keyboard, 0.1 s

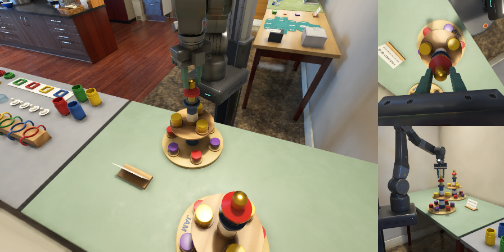R 1 314 502, 0 100 0, 84 0 55, 35. Base. Camera 626, -2 72 70, 100 3 0

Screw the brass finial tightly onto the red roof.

> q11
